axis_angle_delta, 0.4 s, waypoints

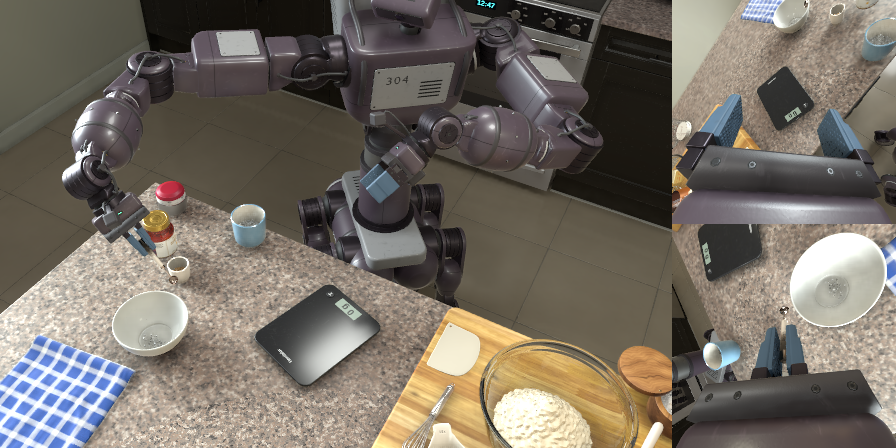R 545 -651 1085, 41 49 -77, 48 -83 -28, 9. L 572 -195 1191, 25 -80 -55, -84 10 -54, 94. Camera 1520 -473 2044, -70 15 -70, 20 98 1

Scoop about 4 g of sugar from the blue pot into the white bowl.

right position: -3.5 3.5 0.3; rotation: -0.79 -0.03 0.62 4.7; gripper: 0.0
left position: 0.0 0.0 0.0
